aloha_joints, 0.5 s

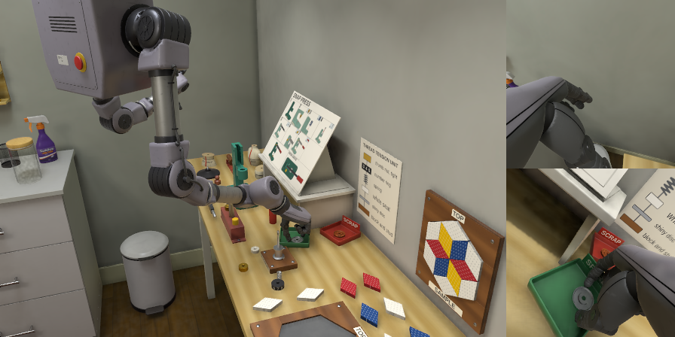R joints -18 10 82 -21 -35 52, 344 -387 25, 2 1 -100, 85 -53 1, 21, tips 15 21 124, 23 72 125, 5 43 74, -11 40 66, -27 38 60. L joints 17 5 91 -35 -87 92, 546 418 300, 38 6 -92, 2 -100 -5, 96, tips 15 12 123, 26 -105 124, 5 -106 125, -16 -106 122, -40 -102 103. Torso joints 678. Camera -637 -1060 779, 70 60 -40, 64 -77 -4
[0.299, 0.087, 1.595, -0.615, -1.518, 1.612, 1.00, 0.015, 0.012, 0.123, 0.026, -0.105, 0.124, 0.005, -0.106, 0.125, -0.016, -0.106, 0.122, -0.040, -0.102, 0.103, -0.312, 0.169, 1.438, -0.369, -0.604, 0.907, 0.22, 0.015, 0.021, 0.124, 0.023, 0.072, 0.125, 0.005, 0.043, 0.074, -0.011, 0.040, 0.066, -0.027, 0.038, 0.060, 0.678]

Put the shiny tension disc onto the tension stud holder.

[0.299, 0.087, 1.595, -0.615, -1.518, 1.612, 1.00, 0.015, 0.012, 0.123, 0.026, -0.105, 0.124, 0.005, -0.106, 0.125, -0.016, -0.106, 0.122, -0.040, -0.102, 0.103, -0.311, 0.198, 1.445, -0.209, -0.563, 0.668, 0.23, 0.015, 0.021, 0.124, 0.022, 0.072, 0.125, 0.005, 0.043, 0.074, -0.011, 0.040, 0.067, -0.027, 0.038, 0.060, 0.678]
